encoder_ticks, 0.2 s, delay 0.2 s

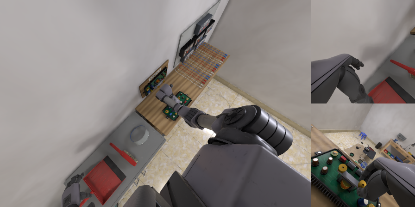R joints 9 12 62 4 -107 168, 298 -419 899, 0 -1 -100, -99 -12 0, 16, tips 14 30 124, 22 60 125, 5 62 126, -12 43 55, -28 40 50. L joints -36 46 131 16 -51 25, 345 372 1114, 6 7 -100, -98 17 -5, 96, tips 15 12 123, 26 -105 124, 5 -106 125, -16 -106 122, -40 -102 103. Torso joints 718. Base. Camera 197 -42 1805, 24 -27 -93, -75 -66 0
2151,2181,2748,2091,827,3954,16,14,30,124,22,60,125,5,62,126,-12,43,55,-28,40,50,1644,2571,3541,2231,1470,2332,96,15,12,123,26,-105,124,5,-106,125,-16,-106,122,-40,-102,103,718,0,0,2048

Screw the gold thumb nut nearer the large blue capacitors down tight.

2154,2184,2746,2105,823,3966,2,15,38,122,22,58,124,5,55,123,-12,42,56,-27,40,51,1643,2572,3541,2231,1471,2333,96,15,12,123,26,-105,124,5,-106,125,-16,-106,122,-40,-102,103,718,0,0,2048
